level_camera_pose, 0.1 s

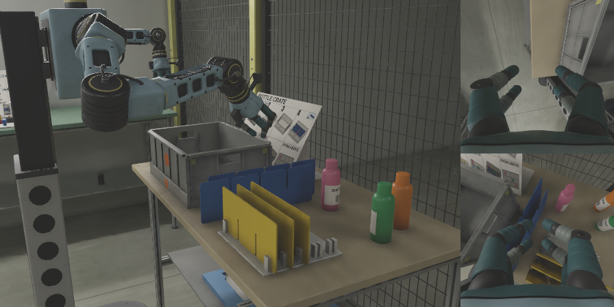R 77 264 1184, 42 74 53, 77 1 -64, 13, tips 19 -14 130, 19 15 130, -19 15 130, -19 -15 130. L -279 250 1856, 9 97 -20, 42 -22 -88, 54, tips 19 35 131, 19 -35 131, -19 -35 131, -19 36 131. Base. Camera 525, -1 27 96, 100 2 0
R519566546542574553577501436013t500500500i500500500m500500500r500500500 L430562714509597480542478412054t500500500i500500500m500500500r500500500 B500500500

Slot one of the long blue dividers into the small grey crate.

R518571551545580540565501424000t500507498i500488496m500488496r500512496 L430562714509597480542478412055
